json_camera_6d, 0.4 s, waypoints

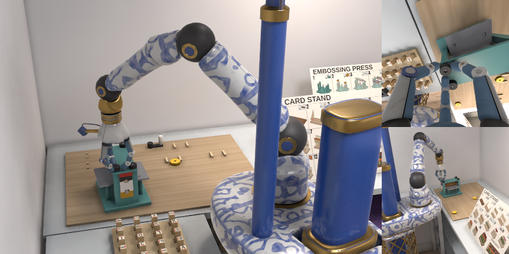R -228 115 1570, 2 90 43, 52 -37 77, 28, tips 0 -22 147, 19 11 146, -19 11 147. Base. Camera 935, -1 -91 -43
{"arm": {"position": [-0.228, 0.115, 1.570], "rotation": [-0.851, -0.213, 0.479, 0.524, -0.373, 0.765], "gripper": 0.028, "thumb": [0.000, -0.022, 0.147], "index": [0.019, 0.011, 0.146], "middle": [-0.019, 0.011, 0.147]}, "base": [0.000, 0.000, 0.000]}

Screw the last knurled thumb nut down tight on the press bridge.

{"arm": {"position": [-0.228, 0.116, 1.570], "rotation": [-0.945, 0.151, -0.289, -0.326, -0.404, 0.855], "gripper": 0.028, "thumb": [0.000, -0.022, 0.147], "index": [0.019, 0.011, 0.146], "middle": [-0.019, 0.011, 0.147]}, "base": [0.000, 0.000, 0.000]}
